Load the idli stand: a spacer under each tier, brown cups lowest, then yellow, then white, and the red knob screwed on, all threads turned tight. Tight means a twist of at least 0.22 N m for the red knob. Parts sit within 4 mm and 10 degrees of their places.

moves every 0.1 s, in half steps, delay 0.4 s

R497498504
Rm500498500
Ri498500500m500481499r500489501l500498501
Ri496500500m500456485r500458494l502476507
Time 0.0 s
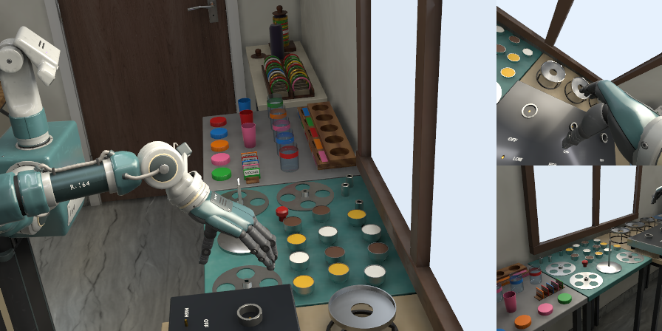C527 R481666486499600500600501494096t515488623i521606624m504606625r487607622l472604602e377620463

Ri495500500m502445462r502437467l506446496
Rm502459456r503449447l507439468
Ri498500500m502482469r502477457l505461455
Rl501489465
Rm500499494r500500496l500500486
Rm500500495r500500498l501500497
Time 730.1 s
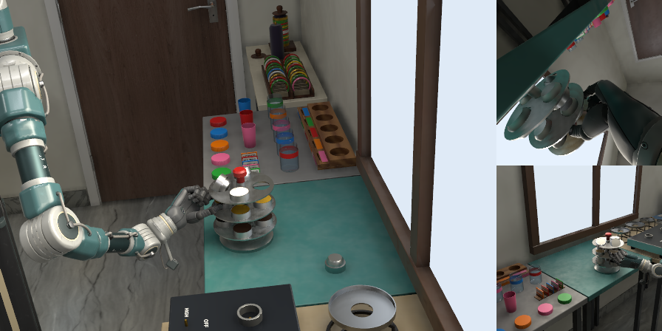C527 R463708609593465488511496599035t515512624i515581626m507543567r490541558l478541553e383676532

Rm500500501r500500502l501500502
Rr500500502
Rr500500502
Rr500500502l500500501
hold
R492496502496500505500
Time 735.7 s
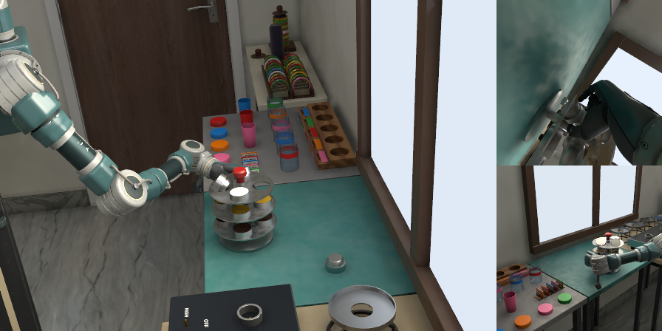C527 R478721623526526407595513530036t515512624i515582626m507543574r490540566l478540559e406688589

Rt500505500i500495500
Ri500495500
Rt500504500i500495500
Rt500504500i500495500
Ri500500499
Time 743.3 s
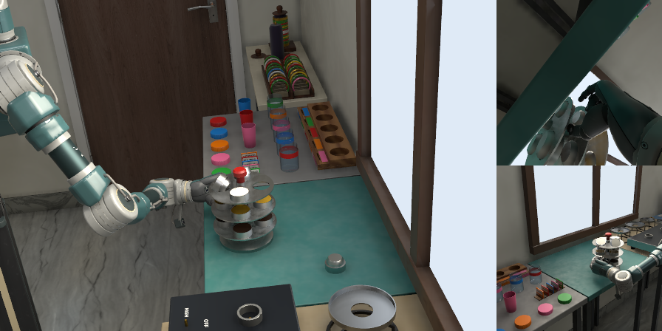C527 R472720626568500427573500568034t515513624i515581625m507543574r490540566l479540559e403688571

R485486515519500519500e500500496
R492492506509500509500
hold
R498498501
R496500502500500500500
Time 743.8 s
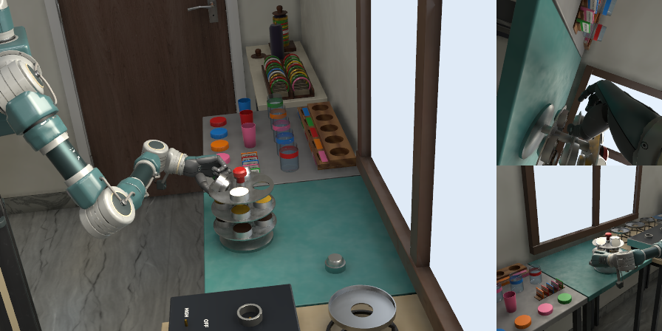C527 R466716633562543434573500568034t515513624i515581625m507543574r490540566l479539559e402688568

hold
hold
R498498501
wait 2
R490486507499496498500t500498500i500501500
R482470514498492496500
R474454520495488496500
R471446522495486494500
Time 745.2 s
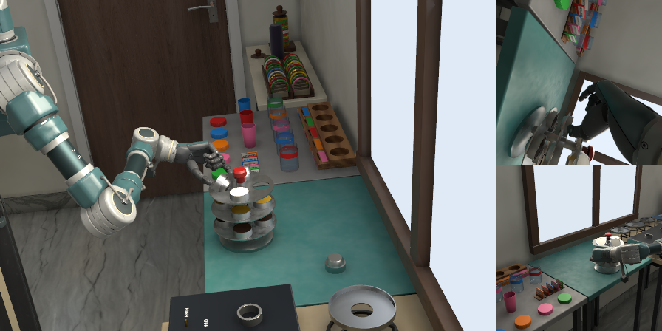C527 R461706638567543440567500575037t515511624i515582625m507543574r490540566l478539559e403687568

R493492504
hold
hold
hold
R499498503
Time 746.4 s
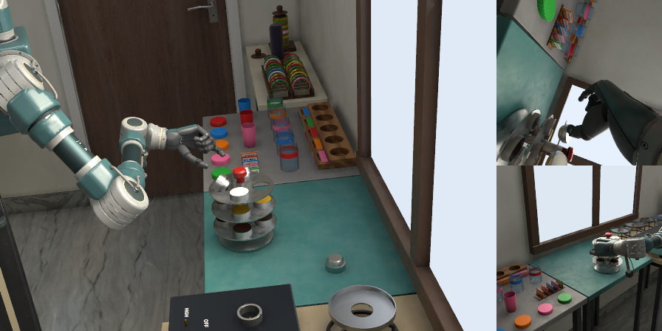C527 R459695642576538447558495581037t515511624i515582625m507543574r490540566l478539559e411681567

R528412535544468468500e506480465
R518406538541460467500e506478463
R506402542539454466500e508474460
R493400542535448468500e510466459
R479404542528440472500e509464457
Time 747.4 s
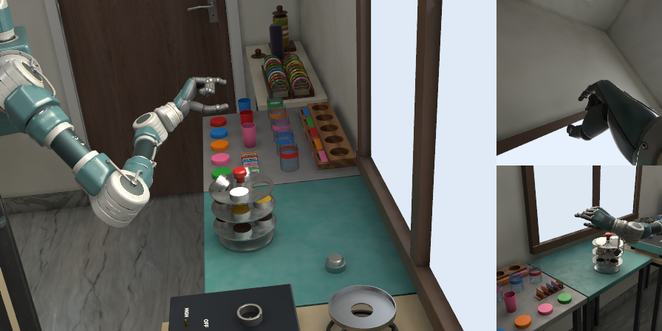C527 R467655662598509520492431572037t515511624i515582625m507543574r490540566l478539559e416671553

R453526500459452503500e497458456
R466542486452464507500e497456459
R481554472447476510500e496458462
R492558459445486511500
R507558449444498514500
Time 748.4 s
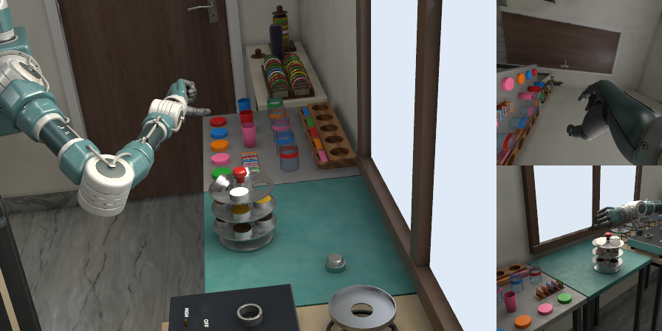C527 R452664659563545563445469578037t515511624i515582625m507543574r490540566l478539559e415651533

R524514447475520504500
R517510459481518503500
R511504474488512502500
R504502486494508501500
hold
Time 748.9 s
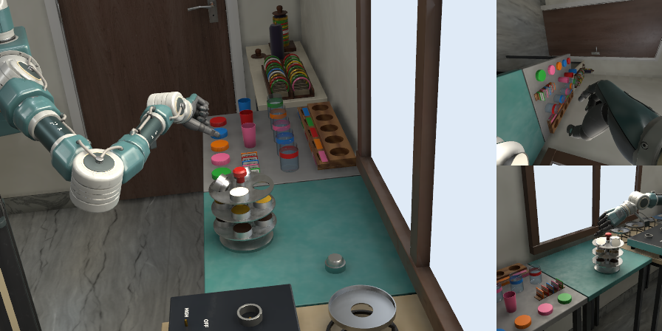C527 R460673641567567533462493592037t515511624i515582625m507543574r490540566l478539559e413645528

hold
hold
hold
hold
R496498502
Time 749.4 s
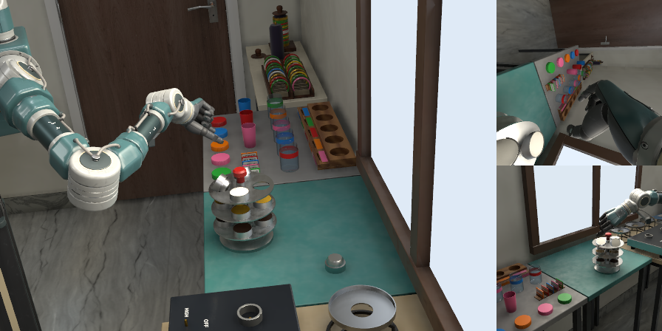C527 R462674635568570522469500595037t515511624i515582625m507543574r490540566l478539559e412643526

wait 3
R490506489501508493500t500499500i500501500
R483514477502518486500
R474524464505528479500
R471526459505534475500
R469530453503540471500e441536479
R470532452501544468500
R474536450498548467500
R487542453497552468500
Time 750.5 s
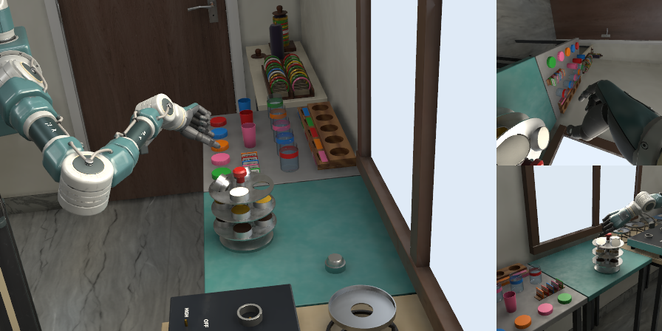C527 R460677631576564515480501598038t515510624i515583625m507543574r490540566l478539559e407644523

R498548458493552470500
R505542470493542479500
R504530482494530485500
R504516491496516493500
R501510497498508496500
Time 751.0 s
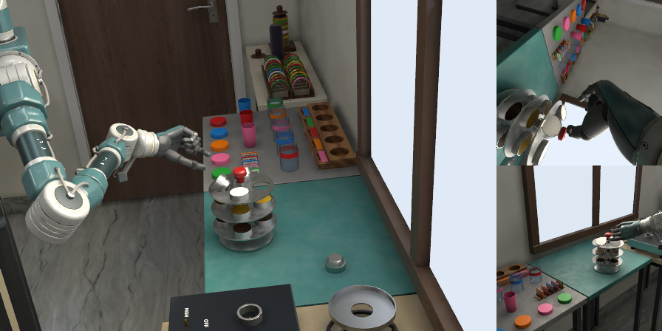C527 R455685617589542484517500598038t515510624i515583625m507543574r490540566l478539559e392659522

hold
hold
hold
hold
hold
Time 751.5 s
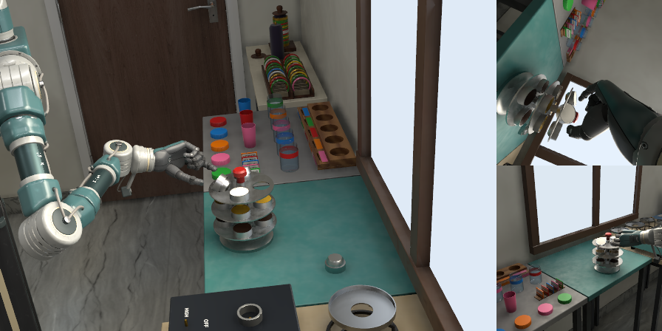C527 R456691611587531463539500592038t515510624i515583625m507543574r490540566l478539559e384672529

R500500500499500498500
R504504500
R508506498498502496500
R508506498
R508506498498500496500
R508506498498500496500
R507504496
R505504497498502496500
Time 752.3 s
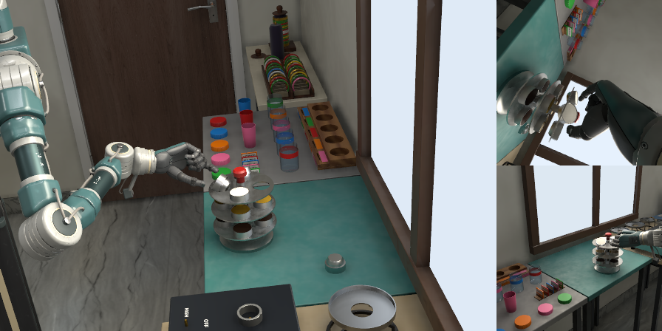C527 R457692611587530462540500592038t515510624i515583625m507543574r490540566l478539559e384673529

R507506496
R506508499
R508504498499500498500
R506504499
R506504499
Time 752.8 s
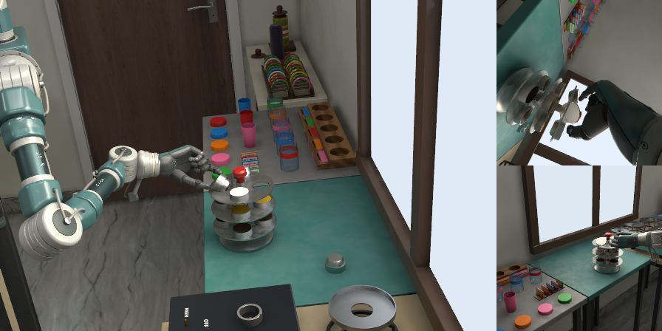C527 R460693610588527461541500591038t515510624i515583625m507543574r490540566l478539559e384673529

R505504497
R504502498
R504500498
R503500501
R503498501
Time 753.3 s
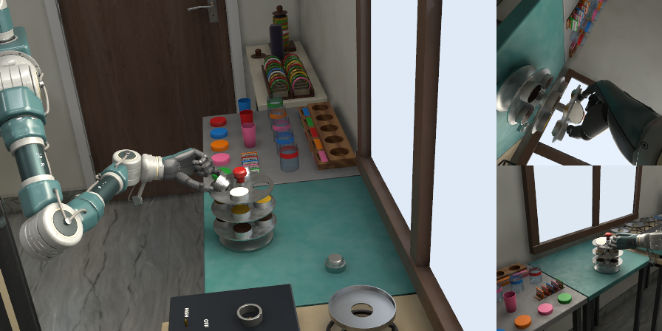C527 R462695609588526460541500591038t515510624i515583625m507543574r490540566l478539559e384673529

hold
R498498501
Rt500502500i500497500
Rt500505500i500494500
hold
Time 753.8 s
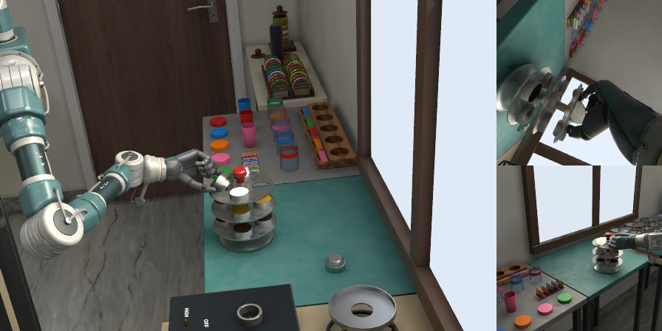C527 R463695609588526460541500591038t515510624i515583625m507543574r490540566l478539559e384673529

Rt500504500i500495500
Rt500504500i500495500
hold
Rt500500499i500499500
Rt500504499i500496499m500500499r500500499
Rt501509499i501491499m500500497r500500497l501501498
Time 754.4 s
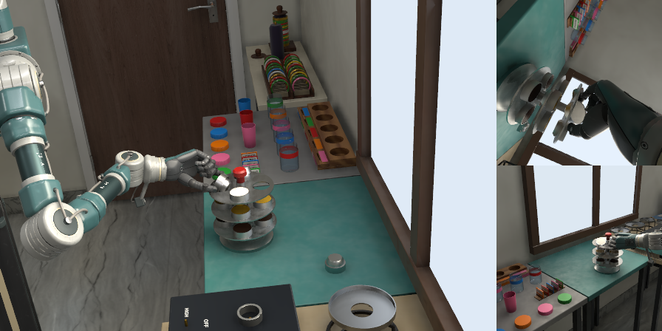C527 R463695609588526460541500591030t515515624i515577625m507543574r490540566l478539559e385673529

Rt501511499i501489499
Rm500500497r500500497l501501497
Rt500512499i501488498m500500497r500500497
Rm500500497l500500498
Rm500500497r500500497l500500498
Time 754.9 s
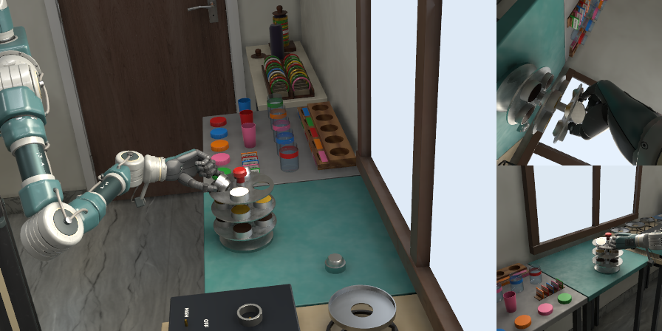C527 R463695609588526460541500591028t515516624i515575625m507543572r490540564l479539558e385673529

hold
Rm500500497r500501497l500501498
hold
Rm500500497r500501497l500501498
R498496501
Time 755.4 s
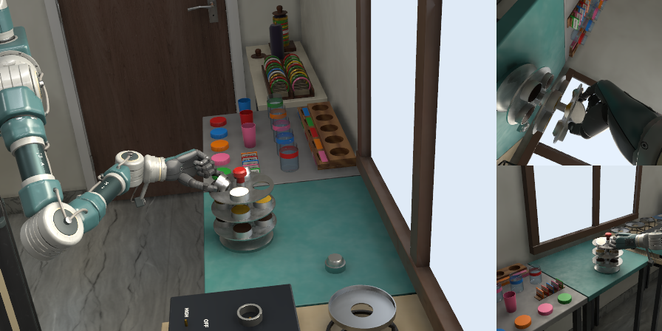C527 R463695609588526460541500591027t515517624i515575625m507544568r490540560l479540555e385673529

R498492501
R496488500m500501499r500501499l500501499
R496486500e508490494
R496486502501500502500e510488493
R496484502503500505500
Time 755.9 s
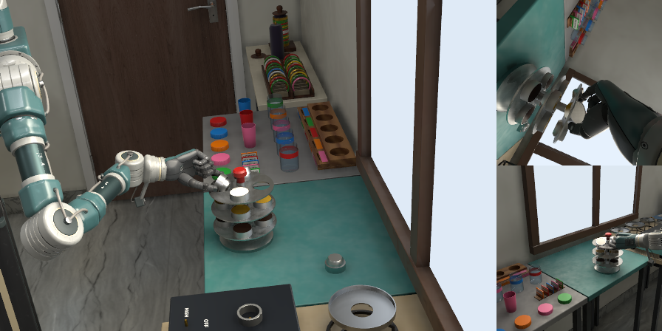C527 R463695609588526460541500591027t515517625i515575625m507544564r490541557l478541552e385673529

R496484502506500511500
R498484501507500517500
R500486500508500520500
R500488500509500522500
R499492498510500524500
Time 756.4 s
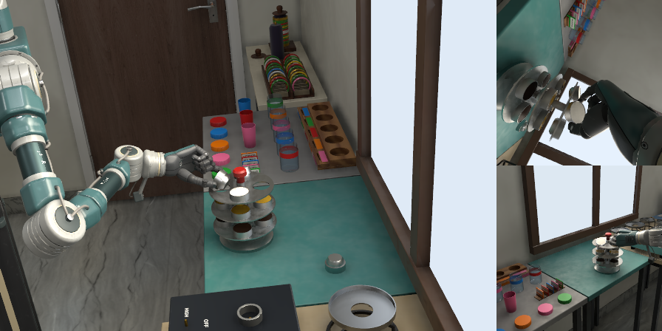C527 R463692609587529460541500591028t515517625i515575625m507545563r490542556l478542551e386671528

R500492500511500526500
R500494500512500527500
R500494500515500528500
R502494499514500531500
R502492499514500531500
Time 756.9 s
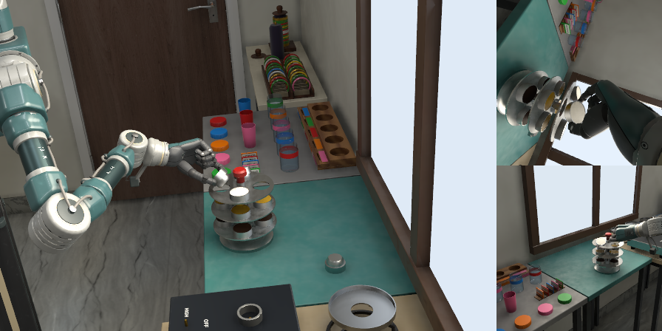C527 R463690608580547464541501591028t515517625i515575625m507545563r490542556l478542551e390667526

R504494498513500529500
R504496498513500529500
R504498498514500531500
R502498499514500531500
R502498499513500529500
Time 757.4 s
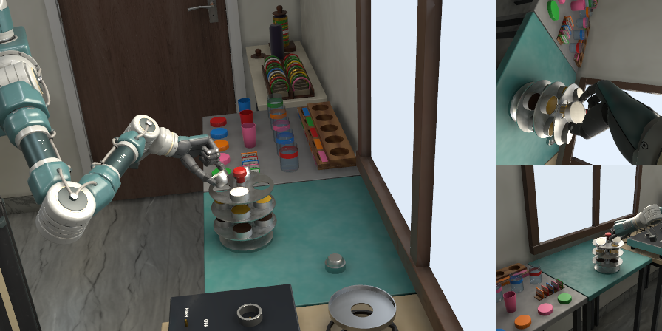C527 R463690608565570471541500591028t515517625i515575625m507545563r490542556l478542551e396659524

R504498500512500527500
R504498500512500527500
R504500500512500527500
R504500498513500525500
R504500498511500521500
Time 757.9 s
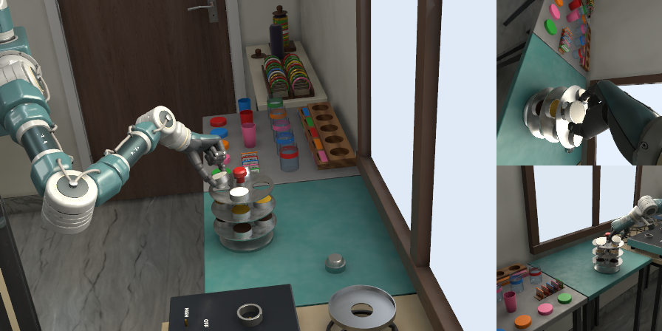C527 R464690608545587480541500591028t515517625i515575625m507545563r490542556l478542551e399652522

R502498499510500519500
R503498501507500517500
R500500500504500512500
hold
R496498502
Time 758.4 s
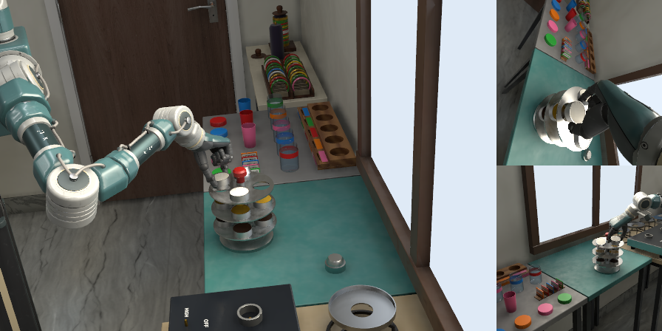C527 R465691608525596489541500591028t515517625i515575625m507545563r490542556l478542551e402649521

hold
hold
hold
hold
R496502502
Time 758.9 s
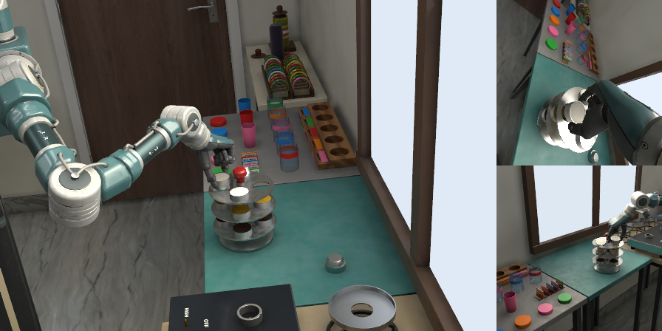C527 R465691608518598492541500591028t515517625i515575625m507545563r490542556l478542551e403649522

R497506504
R497510504
R497510504
R497510504
R497508504
R496508502
R496506502
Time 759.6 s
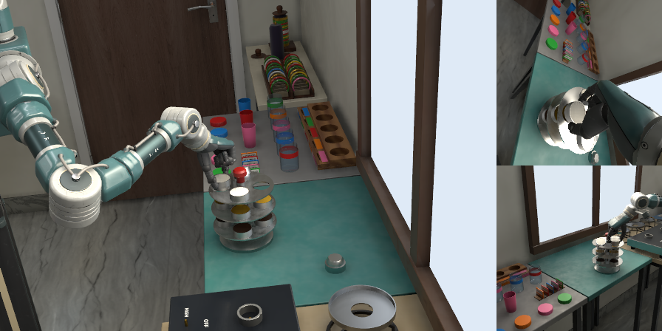C527 R465693608518598492541500591028t515517625i515575625m507545563r490542556l478542551e403650522

hold
R498500501
R498500501t501507499i501493499
Rt500501500i500499500
Rt500499500i500501500
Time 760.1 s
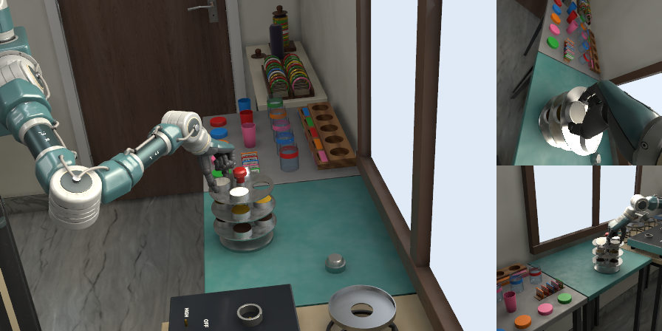C527 R465695608518598492541500591028t515517625i515575625m507545563r490542556l478542551e402651522

R496498502t500499500i500501500
Rt500498500i500502500
Rt500497500i500502500
Rt500495500i500506500m500499503r500499502l500499502
Rt500497500i500505500m500500506r500499504l500499503
Rm500500506l501498505
Rm500500506r500499506l500499503
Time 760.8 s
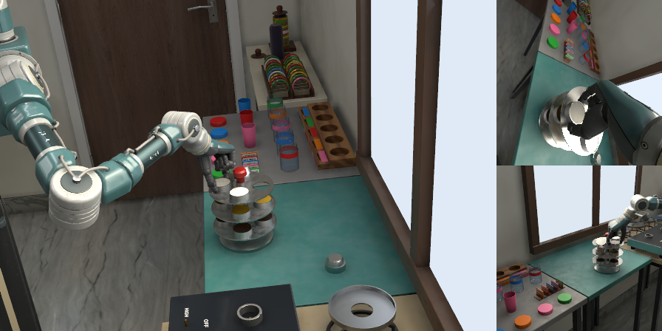C527 R465695608518598492541500591032t515514625i515577625m507545563r490542556l478542551e402651523

Rm500499505l500500503
Rr500499505l500500502
Rm500500502r500500502
Rr500500502l501499503
Rl501499502
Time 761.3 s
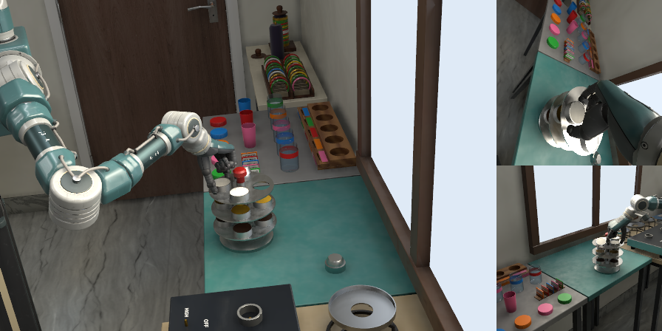C527 R465695608518598492541500591037t515511625i515582625m507544571r490540562l478540556e402651523

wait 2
R496492502i500501500
R495484503
R494474505499502498500
R494470510498504496500
R493466517495512491500
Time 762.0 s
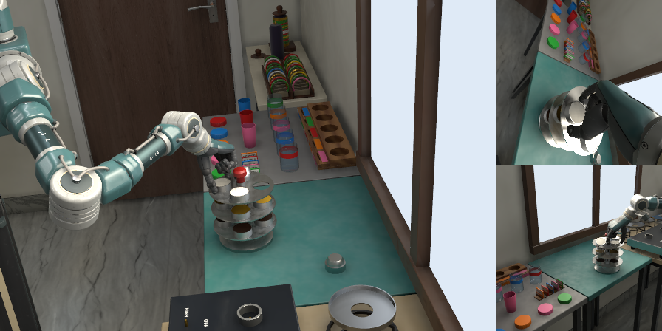C527 R465695608518598492541500591037t515511625i515582625m507544574r490540566l479539559e402651523

R495466525493522486500
R501472540487536480500
R513478550483546475500
R524490555480552474500
R531502551476554476500
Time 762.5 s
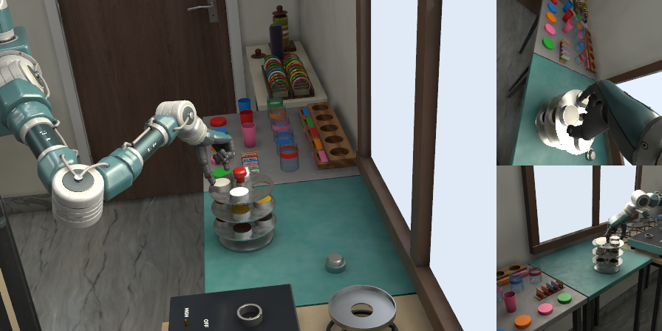C527 R464688610522597489546500589038t515511625i515583625m507544574r490540566l479539559e404650523

R530510545475552479500
R528510540475546482500
R520508530479534486500
R513504520486522491500
R505502509493512495500
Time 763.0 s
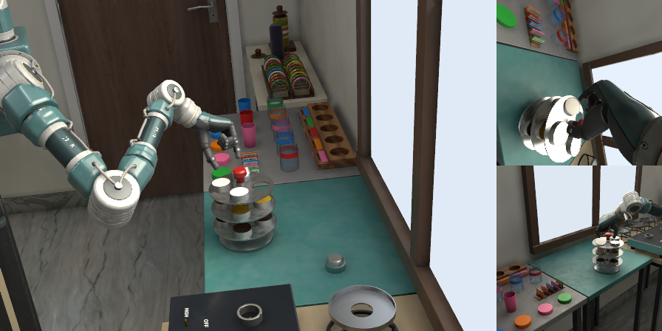C527 R470686620530588463578500563038t515511625i515583625m507544574r490540566l479539559e414666545

R500500504
hold
hold
hold
hold
